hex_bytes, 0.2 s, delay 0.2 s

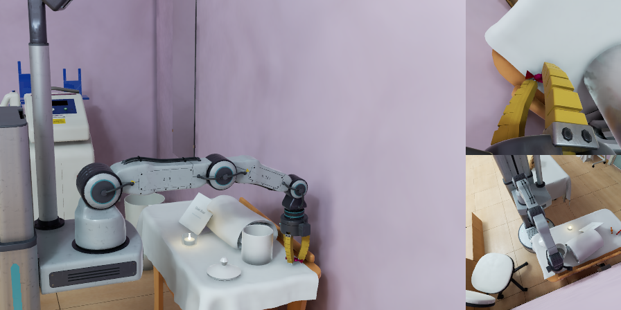R 219 797 1712, 5 100 2, -100 5 1, 21. Camera 1584, 1 26 97, 100 -3 0

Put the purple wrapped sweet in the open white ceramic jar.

7F27D56EF9187A2749D54
